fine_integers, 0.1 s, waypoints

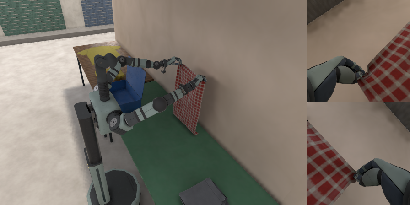R 751 -153 596, 89 12 -44, 43 7 90, 0, tips 14 43 101, 14 49 106, 3 43 104, -10 41 102. L 751 155 594, 85 -29 -44, -42 14 -90, 0, tips 11 -44 101, 18 -45 105, 2 -47 105, -11 -41 102. Base. Camera -157 -1123 1330, 37 71 -59, 89 -45 2
75062,-15299,59639,14353,16615,10262,0,1420,4348,10123,1421,4943,10601,275,4320,10359,-1034,4131,10233,75123,15456,59366,-13051,18232,-11337,0,1115,-4444,10075,1753,-4525,10490,248,-4738,10487,-1060,-4091,10248,0,0,0

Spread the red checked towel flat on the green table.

78435,-15260,64851,13810,15412,10969,0,1593,6057,9076,1672,2947,9746,347,3864,10113,-1035,4217,10234,78526,15456,64607,-12780,16748,-11823,0,1625,-6094,9065,1651,-2943,9706,417,-3958,10088,-1060,-4175,10247,-64,-2,1
